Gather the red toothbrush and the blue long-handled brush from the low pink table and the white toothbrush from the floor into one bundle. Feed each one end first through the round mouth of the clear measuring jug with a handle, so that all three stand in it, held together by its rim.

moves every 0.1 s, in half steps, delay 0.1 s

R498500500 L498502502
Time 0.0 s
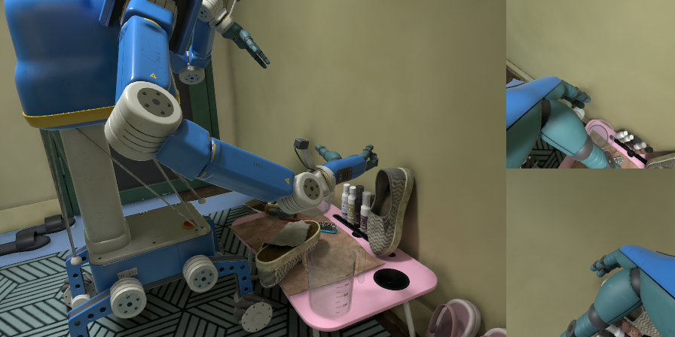C521 R544574468512492599599508489096t515488623i521606624m504606625e449534402 L500527574557565449473457414096t515512623i521394624m504394625e433538631

B499500496
B497500484
L498500500 B494500468
B490501452
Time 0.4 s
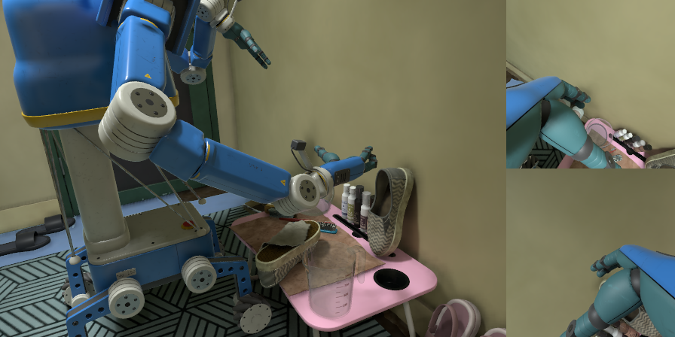C521 R542574464514492599599508486096t515488623i521606624m504606625e447534401 L501527571555565448470457415096t515512623i521394624m504394625e435538630

B488501440
B486501431
B485501426
B485501425
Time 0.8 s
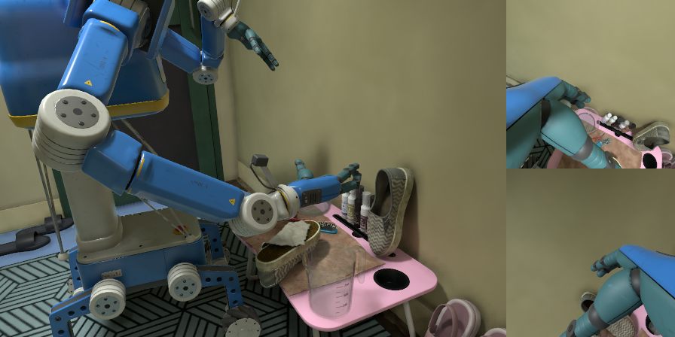C521 R526574438531492595595508469096t515488623i521606624m504606625e424534393 L504527551546565439456457421096t515512623i521394624m504394625e449538622

B486502428
B487501435
B489501447
B492500461
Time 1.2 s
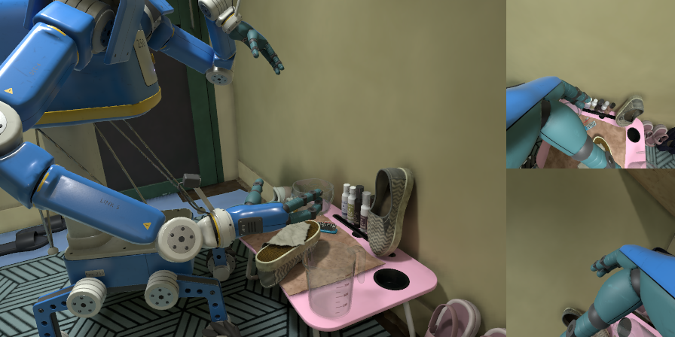C521 R503574414549492587587508451096t515488623i521606624m504606625e394534390 L504527529533565431441457431096t515512623i521394624m504394625e464538609

B496500477
hold
hold
hold
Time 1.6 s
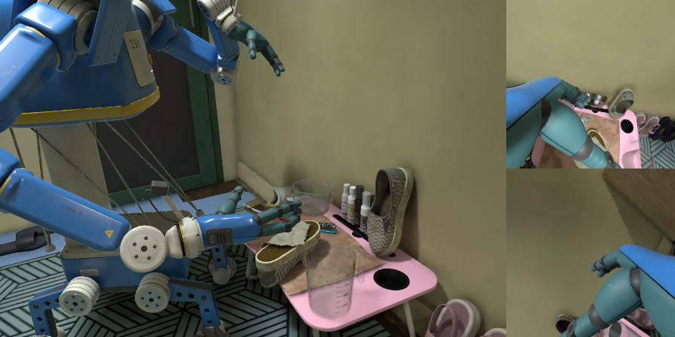C521 R496574408554492584584508446096t515488623i521606624m504606625e382534390 L503527522529565430438457435096t515512623i521394624m504394625e469538603

hold
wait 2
Rm500499500
Ri498500500m500488501
Ri496500500m500457488
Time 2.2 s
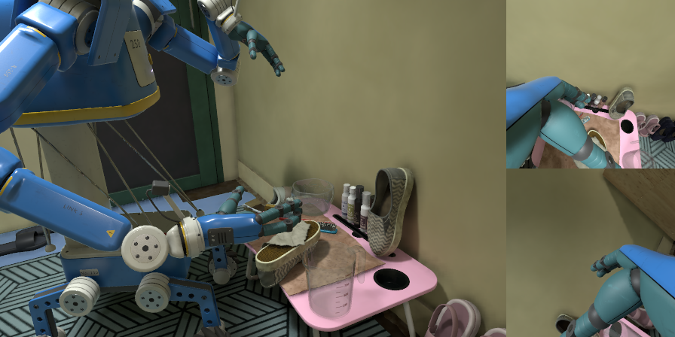C521 R496574408554492584584508447096t515488623i521606624m504605625e382534390 L503527523529565430438457435096t515512623i521394624m504394625e469538603

Ri495500500m501443464
Rm502458455
Ri498500500m502482467
hold
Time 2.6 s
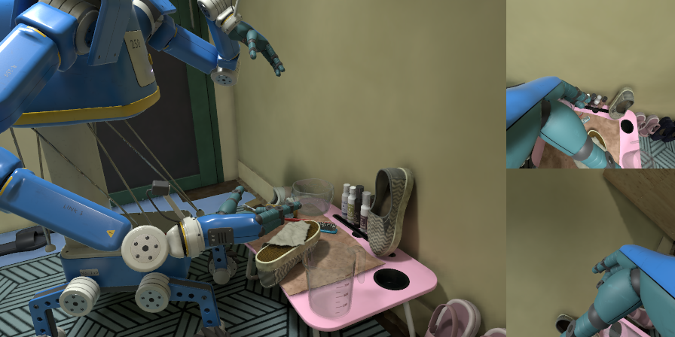C521 R496574408554492584584508447073t515488623i516604624m505546586e382534390 L503527523529565430438457435096t515512623i521394624m504394625e469538603

Rm500498493
Rm500499495
hold
Li498500500m500512501
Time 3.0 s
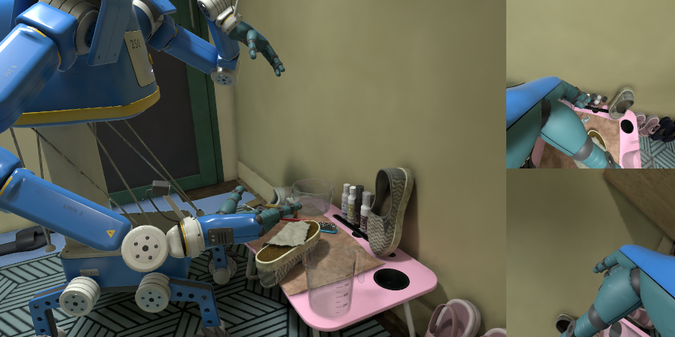C521 R496574408554492584584508447072t515488623i516605624m506544575e382534390 L503527523529565430438457435096t515512623i521394624m504394625e469538603

Li496500500m500543488
Li495500500m501558464
Lm502542455
Li498500500m502518467
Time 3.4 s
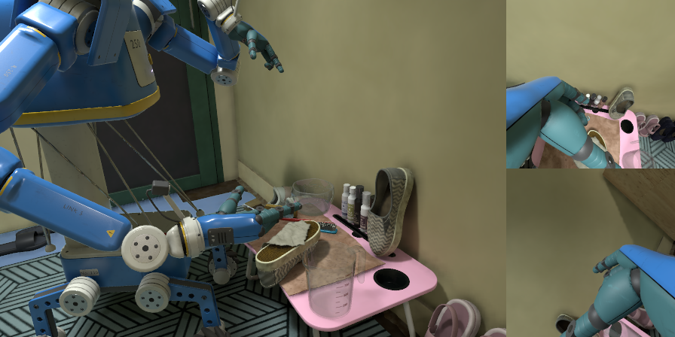C521 R496574408554492584584508447072t515488623i516606624m506543574e382534390 L503527523529565430438457435076t515512623i517395624m505447601e469538603

Lm501504486
Lm500502493
Lm500501495
R499500504498500500500t500510501i500490501 L501504506502500500500t500490501i500510501e501492508
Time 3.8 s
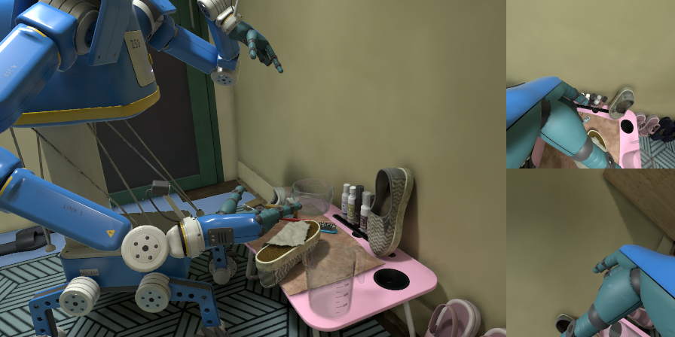C521 R496574408554492584584508447072t515488623i516606624m506543574e382534390 L503527523529565430438457435072t515512623i516395624m506456577e469538603

R500498510494498497500t500512501i500489501 L506510515504502503500t500488501i500511501e500478526
R504498523488496496500t500514501i500486501 L513520530509504507500t500486501i500514501e494462552
R508496540481492493500t500512500i500487500 L520532550512506512500t500488500i500513500e485446572
R510492552473488492500t500513500i500487500 L524540567518508515500t500487500i500513500e474432587
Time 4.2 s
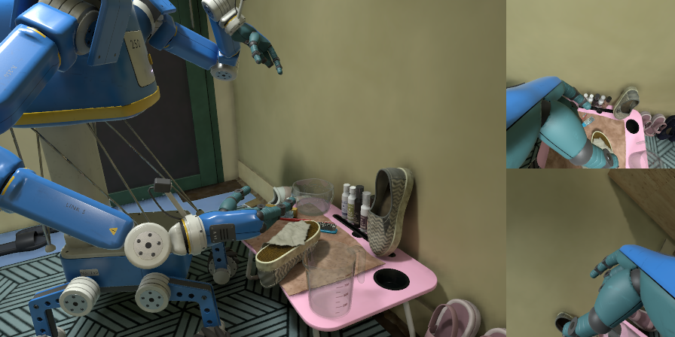C521 R497574411552496585585504448051t515502624i516591625m506543574e382534390 L505530526525569432438458434051t515498624i516409625m506457574e468535608

R512492563467486489500t500512500i500488500 L522550580520508517500t500488500i500512500e461444583
R515490569463486488500t500511500i500488500 L517552588520508515500t500489500i500512500e451464569
R515490571463486488500t500510500i500488500 L508556588520508513500t500490500i500512500e444480558
R513490571463484488500t500509500i500495500 L504556590520508511500t500491500i500511500
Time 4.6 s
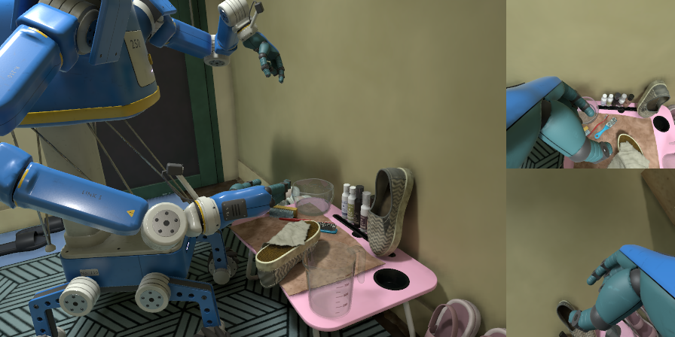C521 R499572424545512589589486457028t515516625i516575625m506543574e384535390 L509540543514579441439460432028t515484625i516425625m506457574e460524624

R513490571461484488500t500507500i500496500 L498556591520508511500t500491500i500505500
R513492573461484488500t500504499i500493499m500500499 L496558592519508509500t500500499
R513490573463486488500t500502500i499498500m500501500 L492556592519508509500t501492498i501511497m500500498
R515490573463486488500t500507499i500494499m500500499 L490554591519506507500t500499500i500502500m500499500
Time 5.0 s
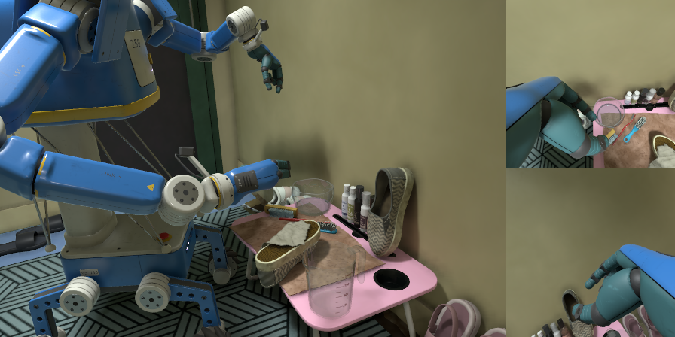C521 R502571438537532587591469473016t515524624i516567625m506543574e388534389 L508551561504587452438464430017t515477624i516433625m506457574e448520635

R515490573463484488500t500501500i500502500m500500501 L486554591519506507500t501489498i501509497m500500499
R513490571461484488500 L484556591519506507500t499500501i499496501m500500501e443478529
R513492571463486488500 L484556591519506507500t500496499i500503499m500501500e445478526
R513492573463486488500 L484556591517506507500t499503501i499494502m500500501
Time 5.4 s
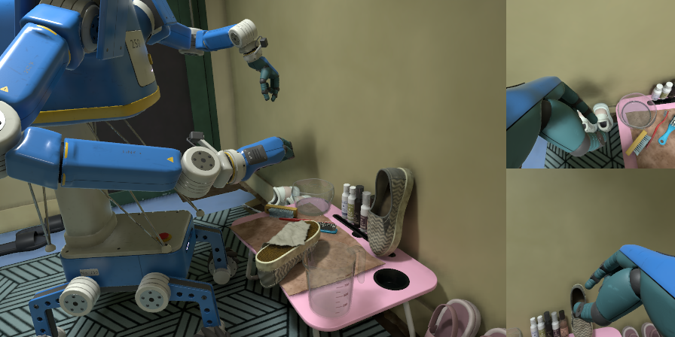C521 R505570452532551580590457492015t515526624i516568625m506543574e395533386 L505563580497593463436470429008t516470624i516438624m506457574e436515642

R512490575463484490500 L484554591517508505500i499496501
R513490573463484490500 L484556589517508505500
R513492573463484488500 L484556589519506507500
R512492575461484488500 L484556589519506507500
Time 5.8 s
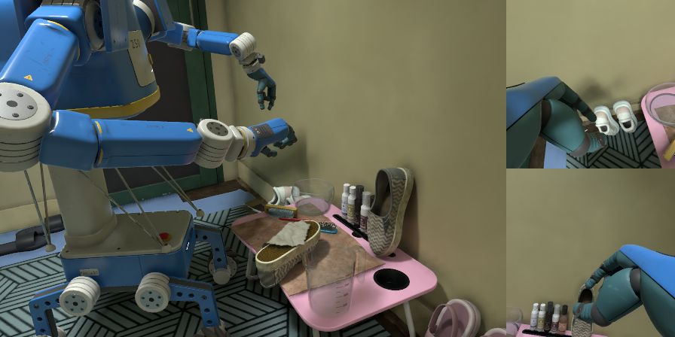C521 R507569467528568568586451513016t515526624i516569625m506543575e408529383 L502574599492597475434476429012t515472624i515434625m506456574e426510646

R512492575463486488500 L484554589517506507500
R513492573463486488500 L484556589517508505500
R511494573463484488500 L484556589517508505500
R510492575463484488500e616456524 L486556591519506507500
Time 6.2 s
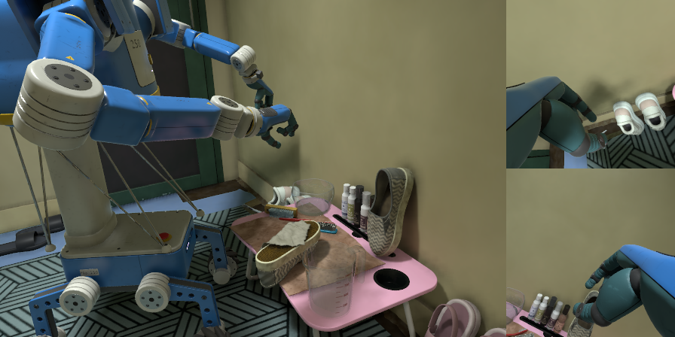C521 R510568480529579554580449532016t515526624i516569625m506543575e428522383 L499583615487598486432481430012t515472624i515434625m506456574e420507647

R510492577463484488500e612464534 L486556591519506507500
R512492577461484488500e610472546 L486556589519506507500
R510494575461484490500e605478555 L486556589519506507500
R509494574463486490500e601476563 L486556587519508507500
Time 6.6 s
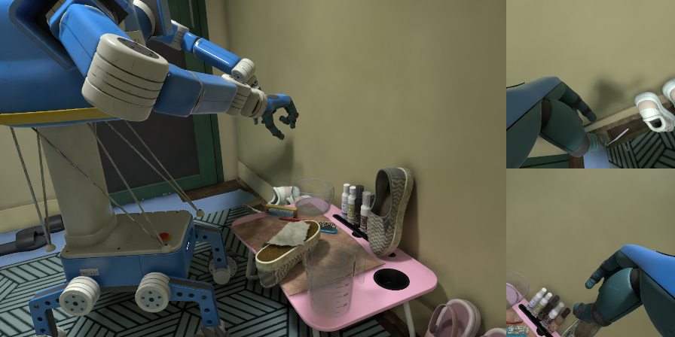C521 R513567496532589532570455556016t515526624i516569625m506543575e450515389 L496596636480598501429487431012t515472624i515434625m506456574e418507647

R510494575463486488500 L484558589517508507500
R510494575463484488500 L484556587517506507500
R510494575463484488500 L484556589519506505500
R510496575463486488500 L486556587519508505500
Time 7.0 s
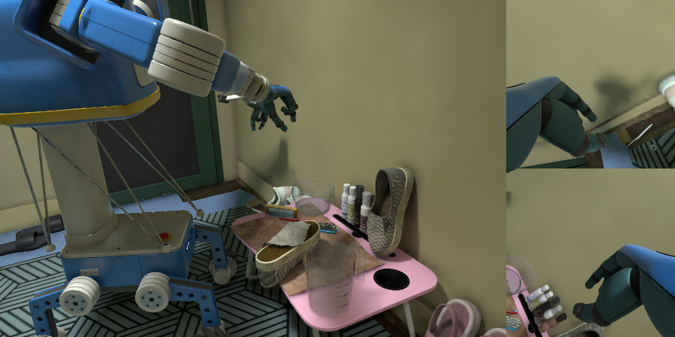C521 R515566509536592514561465571016t515526624i516569625m506543575e469511404 L493606653476596513427490433012t515472624i515434625m506456574e417512647

R510496575463486488500e575468601 L484556589519508505500e509532491
R510496575463484488500e566464606 L484554587517506507500
R510494575463484488500e557462610 L484554587517506507500
R509496570465486488500e546464608 L485552583517506505500
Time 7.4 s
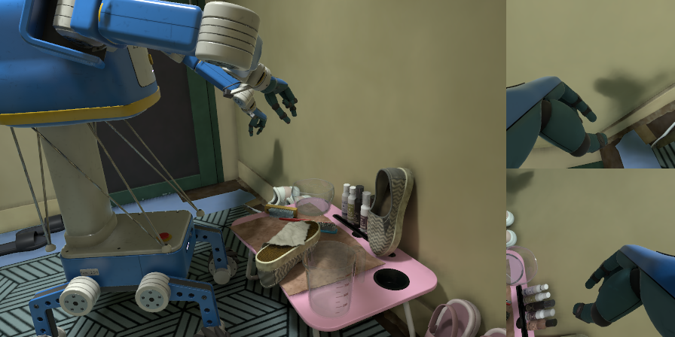C521 R518565525545589492549483585016t515526624i516569625m506543575e484506424 L489619673472592527423495436012t515472624i515434625m506456574e419518645

R506496564469488489500 L486548577517506505500
R506498550475490492500 L488540563514506504500
R503500533483492495500 L493528545510504504500
R501500516490496496500 L494516525508502501500
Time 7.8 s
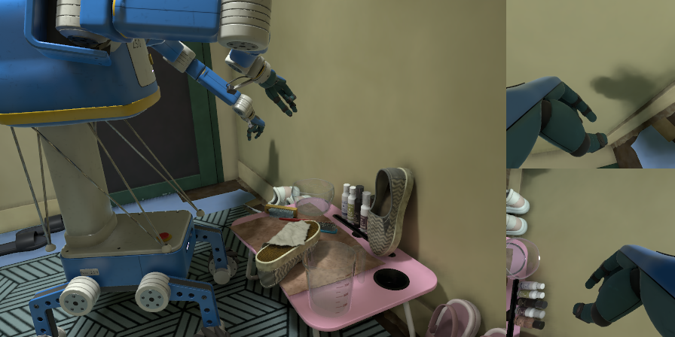C521 R520564537551583478541498591016t515526624i516569625m506543575e491500443 L487628688470588537421499439012t515472624i515434625m506456574e422527641

R499500506 L496506510
hold
hold
hold
hold
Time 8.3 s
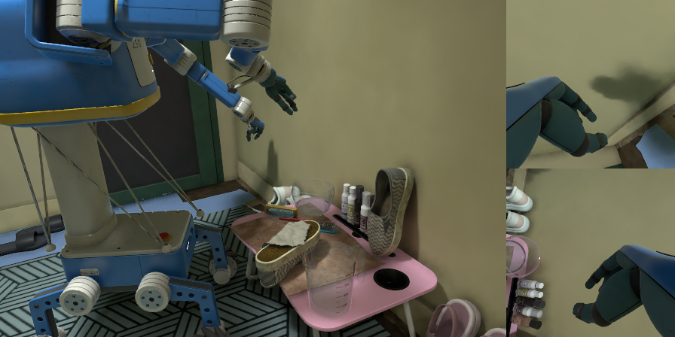C521 R520563538553582476540500591016t515526624i516569625m506543575e492499447 L486629691470587540421500439012t515472624i515434625m506456574e423530640

hold
R498502498
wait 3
R498502498
R498506498 L500506498
R498514498e500512502 L500514498e502514500
R498524500e502522502 L498524498e500522502
R498532500e500530502 L498532500e500530502
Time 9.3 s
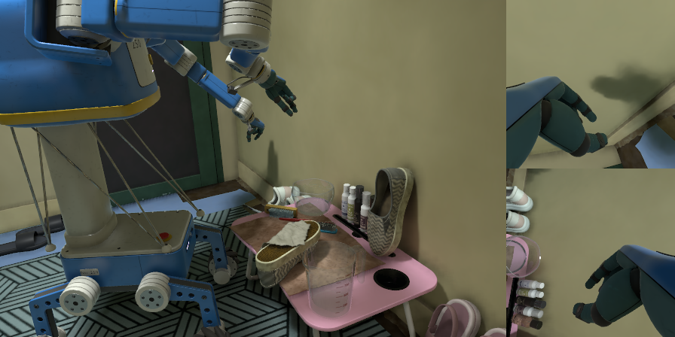C521 R520565538553582477540500591016t515526624i516569625m506543575e492500447 L486630691470587540421500439012t515472624i515434625m506456574e423531639

R498536500e500534502 L500536500e500536500
R498546498e500544502 L500544500e500544498
R498554498e500550502 L500552498e502552498
R500558500e500554502 L498558500e503556494
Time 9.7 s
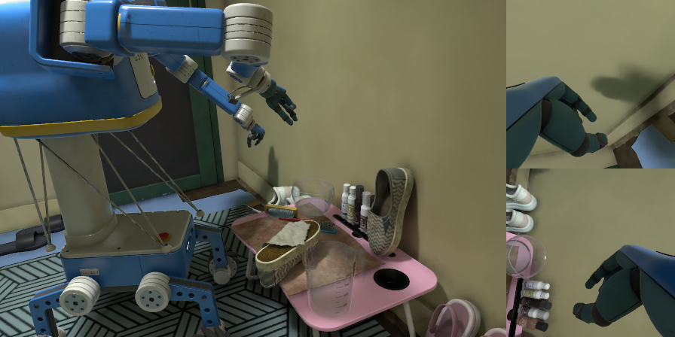C521 R520572538553582477540500592016t515526624i516569625m506543575e492507447 L486638691470587540421500439012t515472624i515434625m506456574e423538640

R498556500e500552502 L500554498e503552496
R498552500e500548502 L500550500e502550498
R498550498e500548500 L500548500e500548500
R498548498e500546500 L498548500e500548500
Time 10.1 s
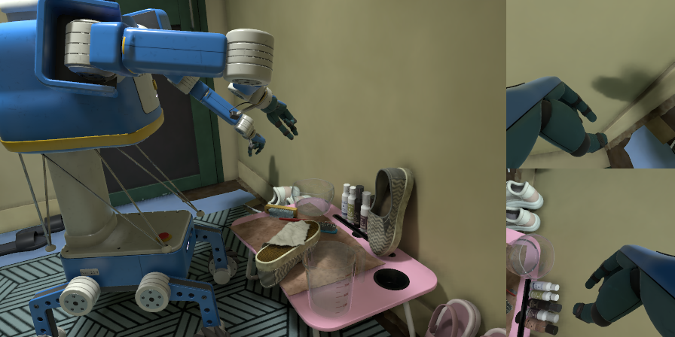C521 R520584538553582477540500592016t515526624i516569625m506543575e492518447 L486649691470587540421500439012t515472624i515434625m506456574e424549639

R498548498e500546500 L498546500e500546500
R500548500e500546502 L498546500e500546500
R500546500e500544502 L498544500e500544500
R498542500e500542500 L500542498e500542500
